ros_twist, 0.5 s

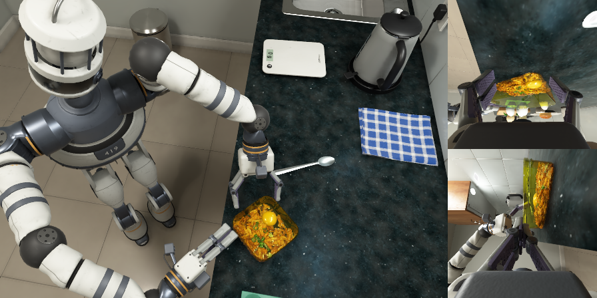R 508 128 958, -15 99 0, 0 0 -100, 0. L 470 251 938, 47 -26 -84, 48 87 0, 100. Camera 693 -20 1766, -42 30 -86, 58 81 0

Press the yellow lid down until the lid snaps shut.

right_twist: {linear: {x: 0.000, y: 0.007, z: -0.001}, angular: {x: 0.00, y: 0.00, z: 0.00}}
right_gripper: {position: 0.000}
left_twist: {linear: {x: 0.013, y: -0.008, z: -0.003}, angular: {x: 0.00, y: -0.01, z: 0.00}}
left_gripper: {position: 0.100}
